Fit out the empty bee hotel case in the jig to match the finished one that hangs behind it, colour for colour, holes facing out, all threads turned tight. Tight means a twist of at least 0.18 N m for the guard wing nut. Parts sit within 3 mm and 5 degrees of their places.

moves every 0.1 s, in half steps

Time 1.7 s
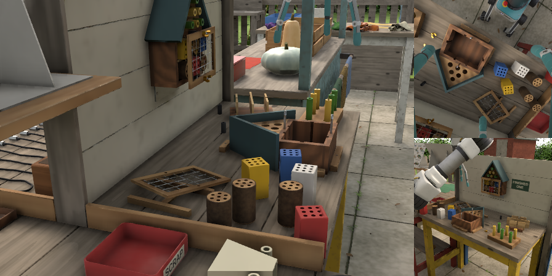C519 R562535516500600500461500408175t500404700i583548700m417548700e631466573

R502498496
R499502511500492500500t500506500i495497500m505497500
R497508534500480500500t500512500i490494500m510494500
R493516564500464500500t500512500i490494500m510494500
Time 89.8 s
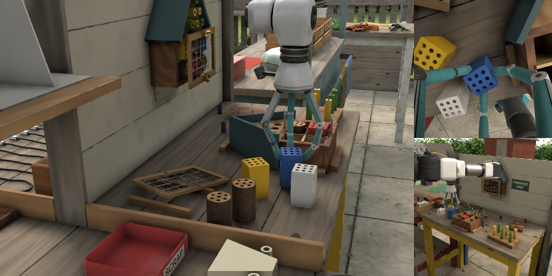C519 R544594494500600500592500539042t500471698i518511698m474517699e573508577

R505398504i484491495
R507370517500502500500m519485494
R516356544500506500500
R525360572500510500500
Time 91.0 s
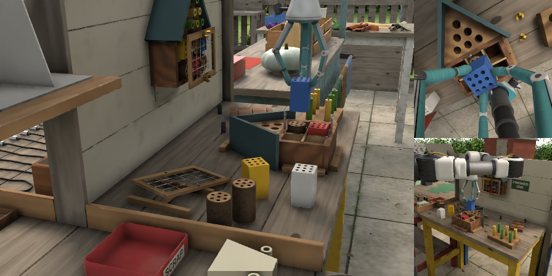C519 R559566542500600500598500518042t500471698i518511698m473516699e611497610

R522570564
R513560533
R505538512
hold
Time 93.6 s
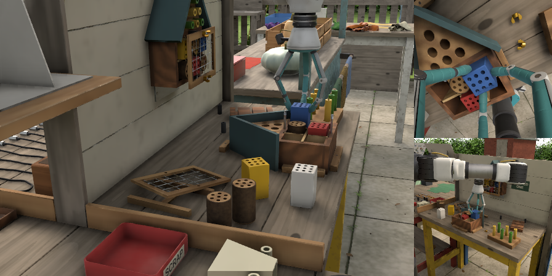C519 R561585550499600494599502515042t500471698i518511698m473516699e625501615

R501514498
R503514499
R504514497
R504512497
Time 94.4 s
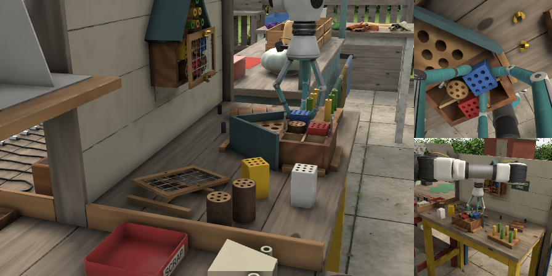C519 R560590550499600494599502515042t500471698i518511698m473516699e624502615

R504514497
R504512497
R502512496i488492496
R501512498
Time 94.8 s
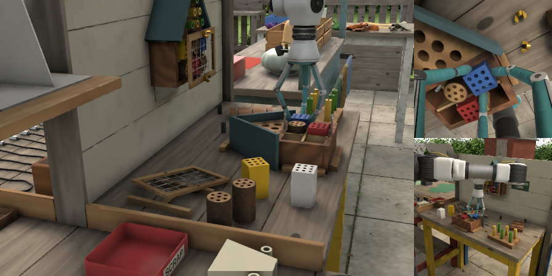C519 R561592550499600494599502515042t500471698i518511698m473516699e624503615

R501512498
R503510499
R503496499
Rt499515497i489493497
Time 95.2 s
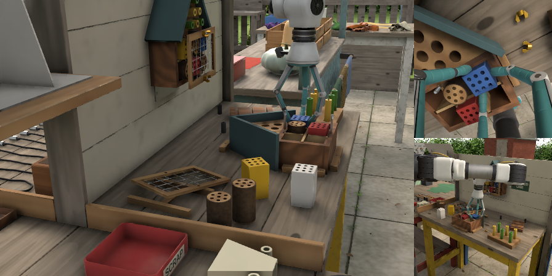C519 R561593550499600494599502515042t500471698i517510698m473516699e624503615

hold
hold
Rt499516496m520483492
hold
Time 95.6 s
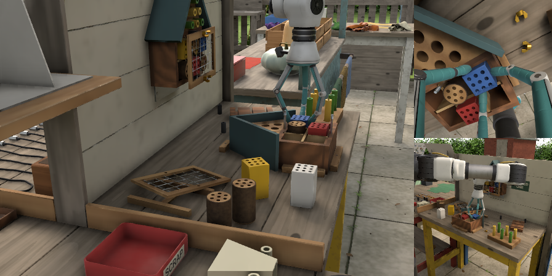C519 R561593550499600494599502515042t500470699i518510698m473516699e624503615

Rt499514497i491495497m518485494
Rt500506499i496498499m507494498
Rt500499500i500501500m499500500
Rt500499500i501501500m499500500
Rt500498500i502501500m499500500
Rt500498500i502501500m499501500
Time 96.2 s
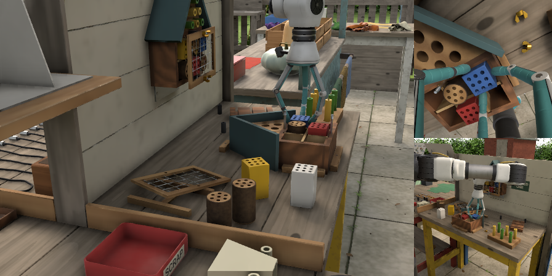C519 R561593550499600494599502515046t500468699i519512699m471517699e624503615

Rt500496500i504502500m497502500
Rt500495500i510505500m496502500
Rt500498501i510505501
Ri508505501m500500501
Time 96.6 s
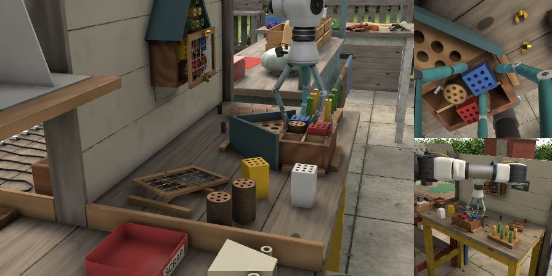C519 R561593550499600494599502515059t500464699i528516699m467519699e624503615

Ri506503501
R503480499i506503501
R501456498i501501500
R495426484500498500500t500499500i499500500
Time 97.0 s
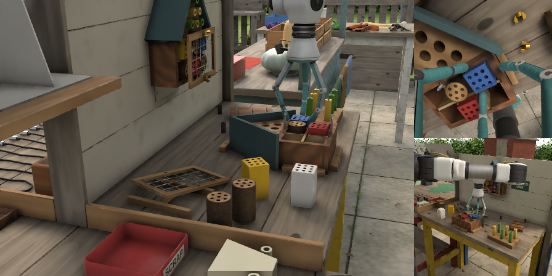C519 R560590550499600494599502515061t500464700i533519700m468519700e624503615

R483406463
R465416427503496499500i499499500
R446438393503494499500
R432466366504492500500e355494429
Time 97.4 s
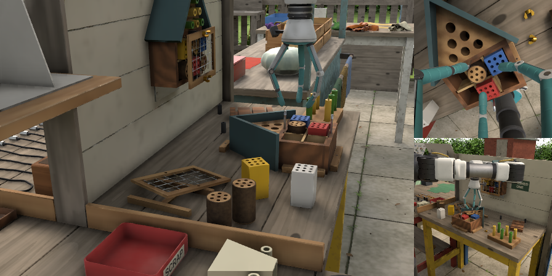C519 R555578539499600495598502517061t500463700i532518700m468519700e615501612

R427484355504492500500e349500413
R425492349504492500500e353498401
R427496350504494500500
R427498350504494500500
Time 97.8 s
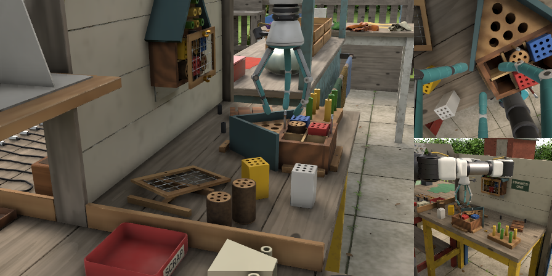C519 R542577517500600497598500521061t500463700i532518700m468519700e591501597

R425498349504494502500
R425500349504492502500
R426506352504492502500
R436524368
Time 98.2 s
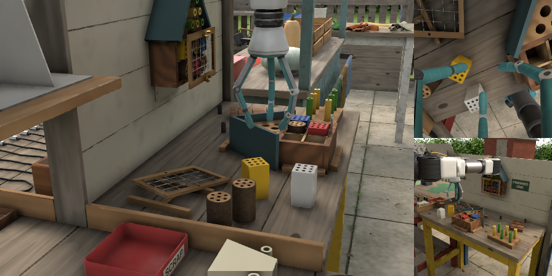C519 R530577494500600500597500525061t500463700i532518700m468519700e572502576

R447544389502494501500
R467558426e467524430
R484558461
R495542487
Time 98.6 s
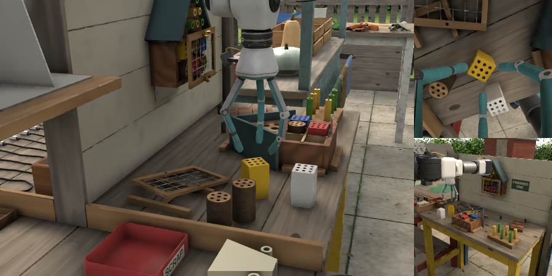C519 R524586482501600500596499527061t500463700i532518700m468519700e564505561

hold
R503508499
hold
hold
R499514497t500499500i501501500m499501500
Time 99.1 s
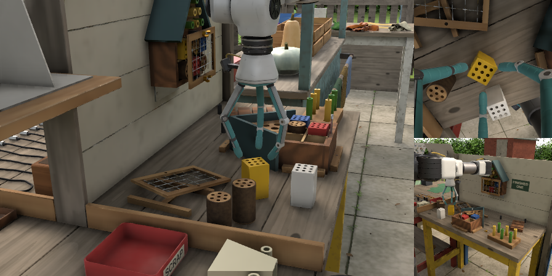C519 R524588482500600500596500527061t500463700i532518700m468519700e564506561

R497530496t500495500i504502500m496502500
R497542496
R499542497
R502530496
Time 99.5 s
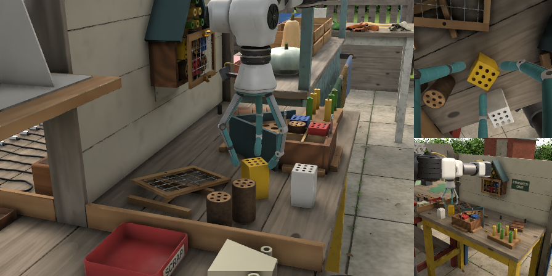C519 R523593482500600500596500527069t500459700i535520700m464520700e564509560

hold
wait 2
R503498499
hold
Rt500503500i497499500m503499500
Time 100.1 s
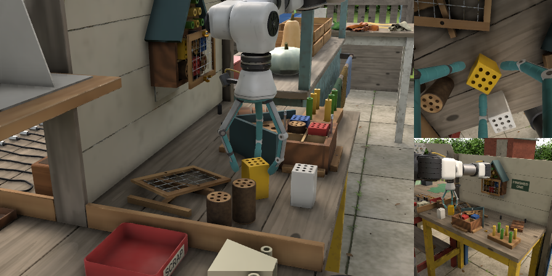C519 R523596482500600500596500527070t500459700i535520700m464520700e564510560

Rt500505500i496498500m505497500
Rt500505500i496498500
Rt500505500i496497500m505497500
Rt500505500i496497500m505497500
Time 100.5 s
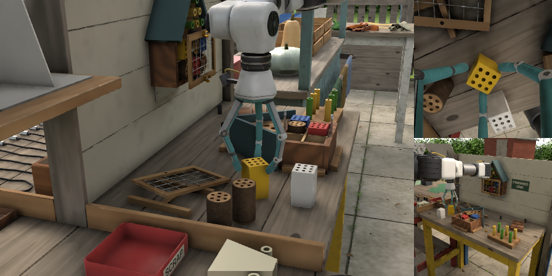C519 R523596482500600500596500527058t500464700i531518700m470517700e564510560

Rt500505500i495497500m505497500
Rt500505500i495498500m505497500
Rt500506500i499500500m501500500
Rt500506500
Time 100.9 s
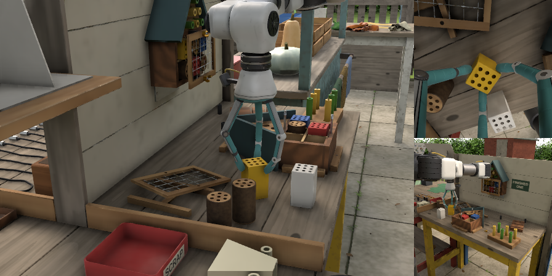C519 R523596482500600500596500527049t500472700i529516700m472515700e564510560

Rt500501500
Rt500505498i490494497m511494497
Rt500511496i481490495m519489494
R503494499t500516495i476487493m524486492
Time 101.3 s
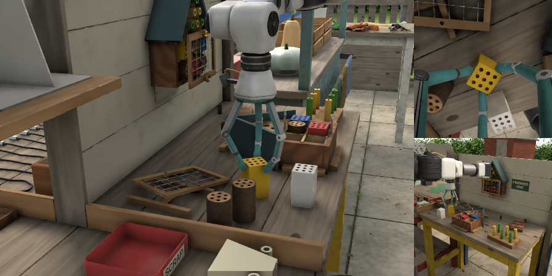C519 R523596482500600500596500527044t500475698i527515699m474514699e564510560

R503476499i476488493m523488493
R503450499m524490493
R502416496i476489493
R504390500499498502500t500512497
